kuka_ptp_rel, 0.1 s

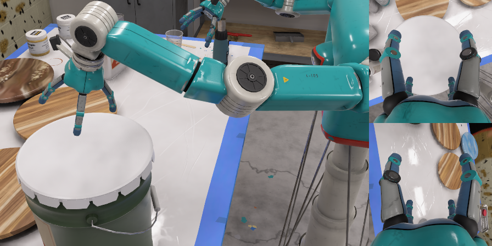R joints 47 52 -25 107 76 -69 92, 541 -192 368, 47 58 -67, 73 -68 -7, 126, tips 0 -73 123, 72 0 123, 0 72 123, -73 0 123. L joints 84 50 -35 37 -109 93 -66, 657 428 457, 36 -15 -92, 34 -90 28, 126, tips 0 73 123, 73 0 123, 0 -73 123, -73 0 123. Torso joints 650. Camera 252 1113 951, 20 -79 -58, -97 -24 0

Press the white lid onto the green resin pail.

L: PTP_REL {A1 -0.02, A2 0.02, A3 0.01, A4 0.12, A5 0.00, A6 0.03, A7 0.08}
